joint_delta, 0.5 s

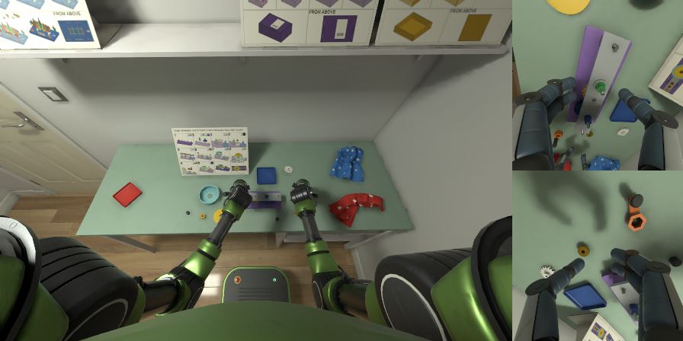R joints -5 -4 88 -32 -40 -131, 532 -220 886, 20 0 -98, -89 42 -18, 38, tips 0 -28 145, 12 27 147, -12 27 147. L joints -26 -3 92 -34 -49 -126, 511 64 914, 18 -6 -98, 96 21 17, 61, tips 0 40 145, 12 -39 147, -12 -39 146. Torso joints 804. Base. Head 0 57. Camera 103 0 1796, 54 0 -84, 0 -100 0

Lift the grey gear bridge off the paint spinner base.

R500499501500500500501i500500500m500500500 L462626371603446346501t500500500i500500500m500500500 B500500500
